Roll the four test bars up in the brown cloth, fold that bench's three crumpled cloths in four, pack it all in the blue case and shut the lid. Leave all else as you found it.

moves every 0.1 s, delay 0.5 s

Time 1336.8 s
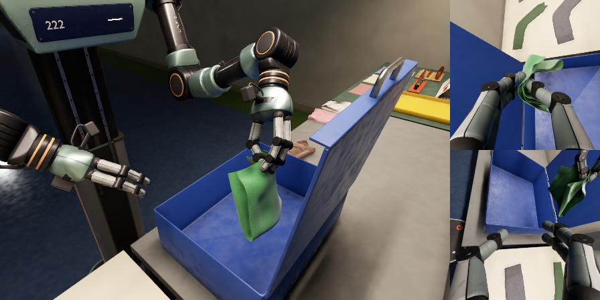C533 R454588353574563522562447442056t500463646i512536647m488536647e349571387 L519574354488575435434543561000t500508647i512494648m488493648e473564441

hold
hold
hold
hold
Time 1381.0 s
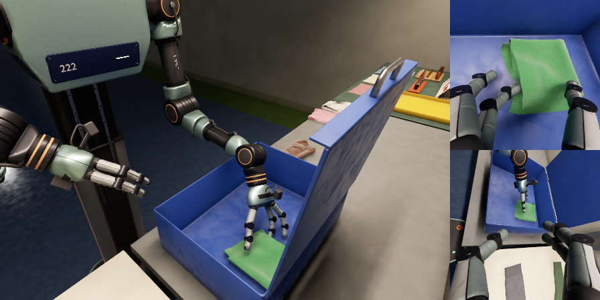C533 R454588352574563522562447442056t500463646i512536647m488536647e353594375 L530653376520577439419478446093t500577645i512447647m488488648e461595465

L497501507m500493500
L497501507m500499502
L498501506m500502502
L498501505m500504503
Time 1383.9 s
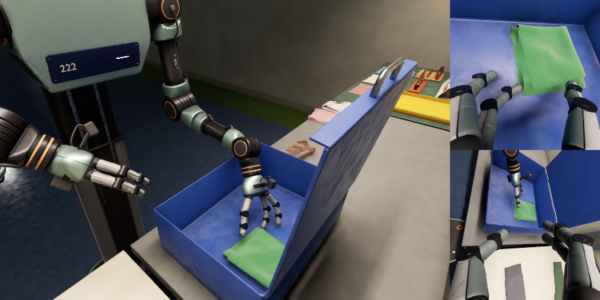C533 R454588352574563522562447442056t500463646i512536647m488536647e353594375 L528654387519577439419478446093t500577645i512447647m488488647e458596475

L503490502499500501500m500506501
L506485501499500502500m500507500
L510480499499500503500m500505500
L511478499499500504500
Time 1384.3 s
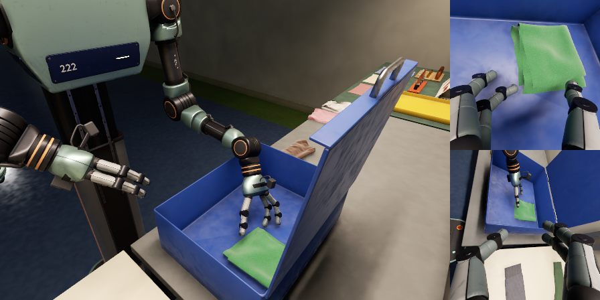C533 R454588352574563522562447442056t500463646i512536647m488536647e353594375 L528653387519577439419478446097t500577645i512447647m488480645e459596476

L512476498498501504500
L512477498498501504500
L512476498498500504500
L512476498499500505500
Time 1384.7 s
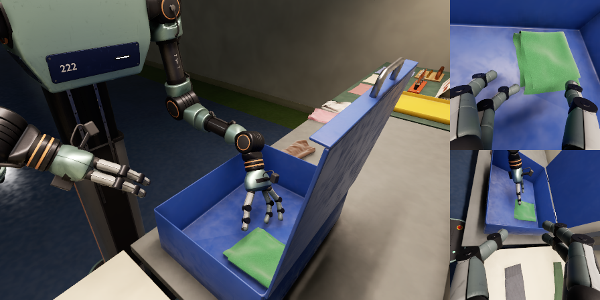C533 R454588352574563522562447442056t500463646i512536647m488536647e353594375 L530648388517577439419475446094t500577645i512447647m488486646e462595477

L509481499
L504490500
L500497501499500501500
hold
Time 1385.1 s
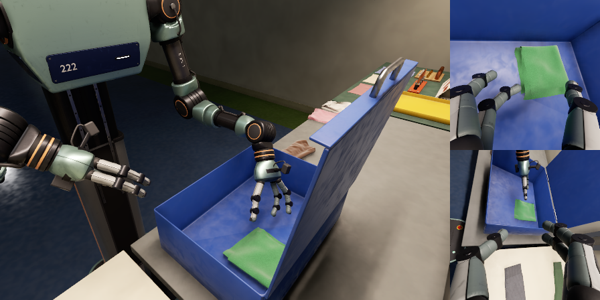C533 R454588352574563522562447442056t500463646i512536647m488536647e353594375 L535638387512576437421469447094t500578645i512447647m488487647e470594478

L499499500500500500500
hold
hold
L495492503499506495500t500489501i500507500m500477500
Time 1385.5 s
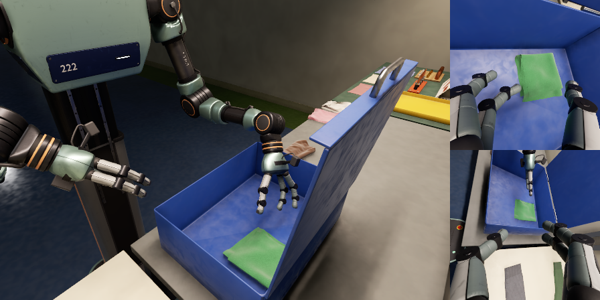C533 R454588352574563522562447442056t500463646i512536647m488536647e353594375 L538633386509576436422466448094t500578645i512447647m488487647e474593478

L491485505498511491500t500486501i500511500
L488481506498513489500t500486500
L488481505498513490500t500484499i500511499
L488481505498513490500t500480500i500504500
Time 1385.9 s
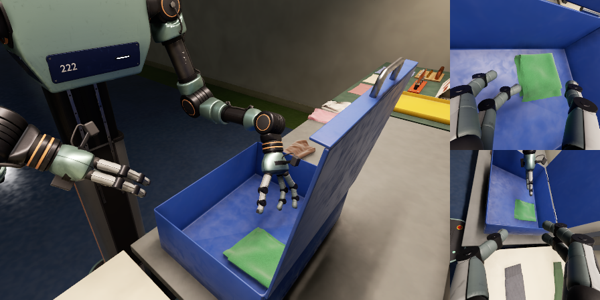C533 R454588352574563522562447442056t500463646i512536647m488536647e353594375 L538633386509576436422466448094t500578645i512447647m488487647e474593477

L489482505497513490500t500481500i500505500
L488482505497514490500t500484500i500504500
L489481505498513490500t500494500i500501500
L488481505498513489500t500494499i500508499m500506499
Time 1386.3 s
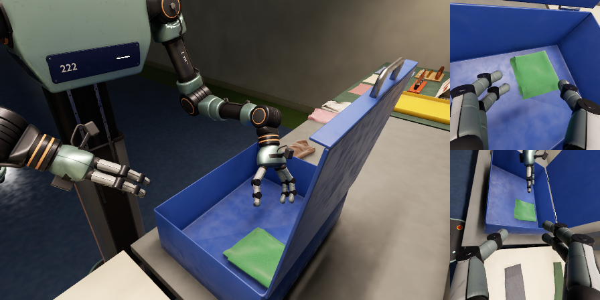C533 R454588352574563522562447442056t500463646i512536647m488536647e353594375 L534626388509573433410477463082t500561645i512458647m488465647e472593483

L488481505498513489500t500497500i500502500m500501500
L487482505497513490500t500492499i500505499m500505499
L486483504497513490500t500498500i500498500m500497500
L484484502498514490500
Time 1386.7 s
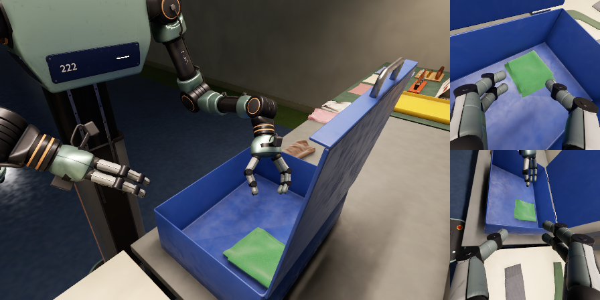C533 R454588352574563522562447442056t500463646i512536647m488536647e353594375 L529619390506570429402490481060t500541646i512462647m488464647e472592489

L482485501498514490500
L481485500498513490500
L480486500498513490500
L479486500498513489500
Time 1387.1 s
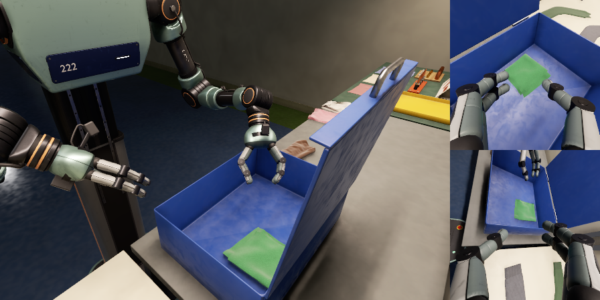C533 R454588352574563522562447442056t500463646i512536647m488536647e353594375 L524611391503567426400505500051t500535645i512466646m488467646e473590495

L479486500497513490500
L480486500497513490500
L480487500498513490500
L480486500498513490500
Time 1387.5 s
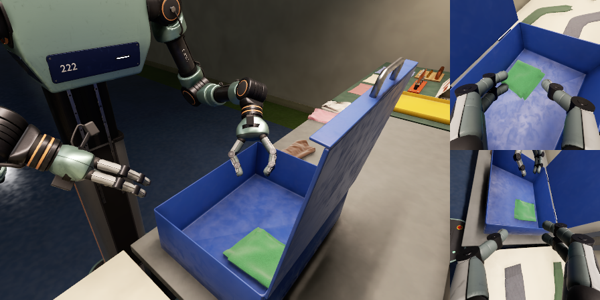C533 R454588352574563522562447442056t500463646i512536647m488536647e353594375 L516605391498565424404520520055t500536645i512464646m488464646e471590497

L480486500498513490500
L479486499498513489500
L479486499498514489500
L479486500498514490500
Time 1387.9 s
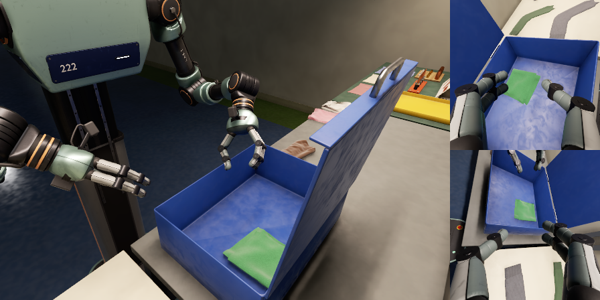C533 R454588352574563522562447442056t500463646i512536647m488536647e353594375 L508600391494563422414535536055t500536645i512464646m488464646e469590498

L481486500498513491500
L488491500498508494500
hold
hold
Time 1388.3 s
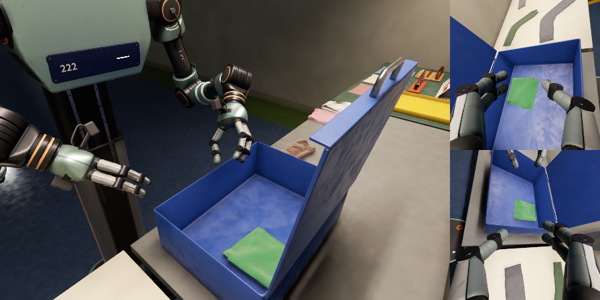C533 R454588352574563522562447442056t500463646i512536647m488536647e353594375 L499594391489562422428549550055t500536645i512464646m488464646e465592495

hold
hold
L499499501
B499502500
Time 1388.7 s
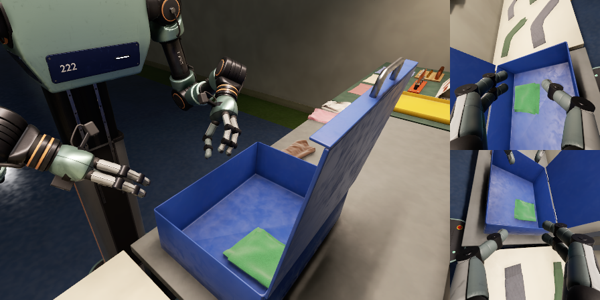C533 R454588352574563522562447442056t500463646i512536647m488536647e353594375 L494591390485561423440556557055t500536645i512464646m488464646e463593493

B499506500
B498511500
B496516500
B495520500
B494524500
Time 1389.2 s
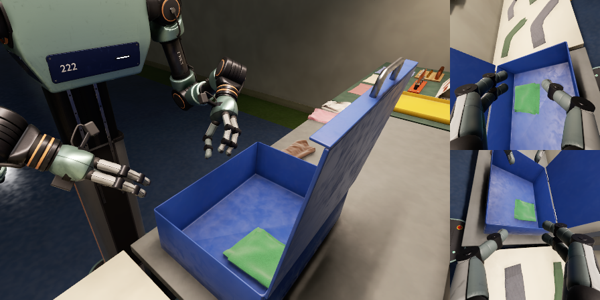C533 R454588352574563522562447442056t500463646i512536647m488536647e353594375 L494591390485561423440556557055t500536645i512464646m488464646e463592493

B493528500
B492532501
B491536501
B490540500
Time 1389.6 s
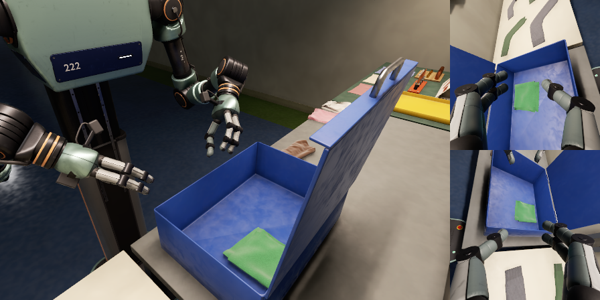C533 R456588356575563522562447442056t500463646i512536647m488536647e356594380 L497591394485562423440556557055t500536645i512464646m488464646e467592499

B489544500
R500499502 B488548500
B488551501
B487554501
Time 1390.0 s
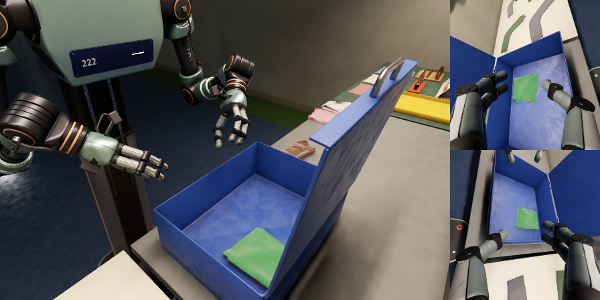C533 R462588368574563522562447442056t500463646i512536647m488536647e363594392 L503591406485562423440556557055t500536645i512464646m488464646e473592511

B486558501
B485560500
B484564500
B484566501
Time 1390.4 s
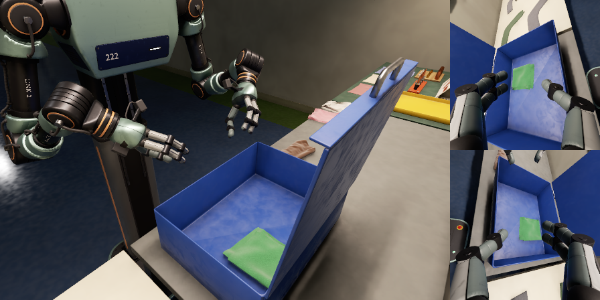C533 R472588385574563522562447442056t500463646i512536647m488536647e373594410 L512591423485561423440556557055t500536645i512464646m488464646e483592528

B483568501
B483568501
B482572500
B482573500
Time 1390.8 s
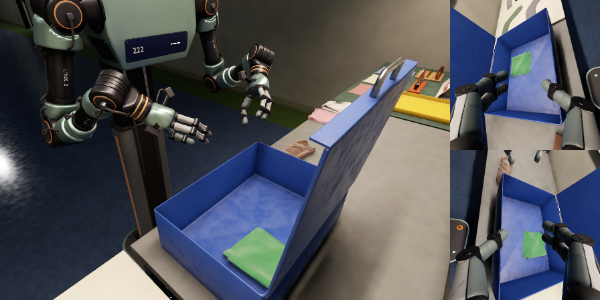C533 R484588407574563522562447442056t500463646i512536647m488536647e385594433 L525591445485562423439556556055t500536645i512464646m488464646e495592551

B482574501
B482575501
B482576501
B481576500
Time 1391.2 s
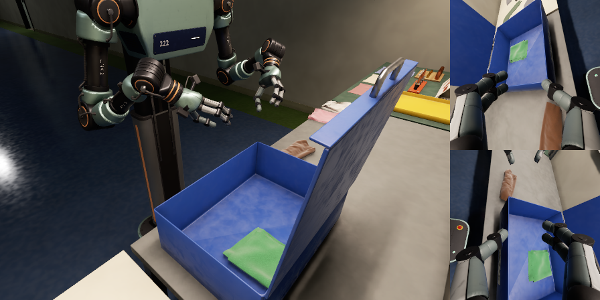C533 R499588433574563522562447442056t500463646i512536647m488536647e400594459 L539591471485562423439556556055t500536645i512464646m488464646e510592578

B481577501
B481576501
B482576501
B482574500
